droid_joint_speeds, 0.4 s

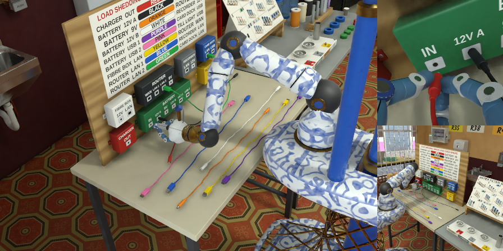R joints -4 62 39 118 30 -87 106, 603 224 65, 97 -4 -24, -21 -65 -73, 4, tips 0 -16 147, 5 5 144, -5 4 143. Torso joints 557. Base. Camera -273 1089 975, 52 -61 -60, -80 -60 -8

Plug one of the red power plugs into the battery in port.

[-0.16, -0.04, -0.30, 0.05, -0.19, -0.04, -0.40, 0.98, 0.000, 0.000, 0.000, 0.000, 0.000, 0.000, 0.000, 0.000, 0.000, 0.000, 0.000, 0.000, 0.000]
